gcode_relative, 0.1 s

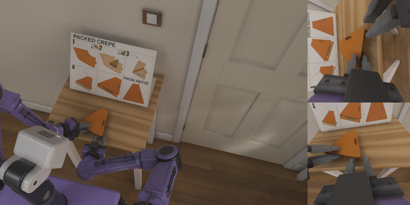R 427 42 25, 86 8 -51, 9 -100 -1, 28. L 471 127 33, 59 -43 -68, -65 24 -72, 19. Base. Camera -71 -280 1272, 52 8 -85, 21 -98 3

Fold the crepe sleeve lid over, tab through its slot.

T1 G91 G1 X-9.7 Y-0.8 Z3.2 A0.0 B0.1 C-0.2 S57.6
T2 G91 G1 X0.2 Y-0.1 Z-1.4 A0.8 B-0.8 C0.0 S18.6
